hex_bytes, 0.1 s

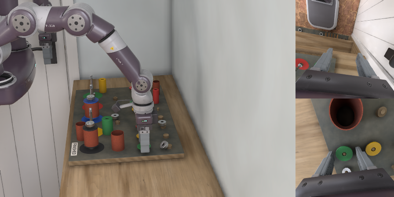R -29 757 1387, 0 100 0, -10 0 100, 60. L -447 635 1951, 0 100 1, -10 -1 99, 66. Base. Camera 798, -1 39 92, 100 2 0

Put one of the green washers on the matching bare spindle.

7FE7FA8047F68057FE9488038048018008008004D5800800800
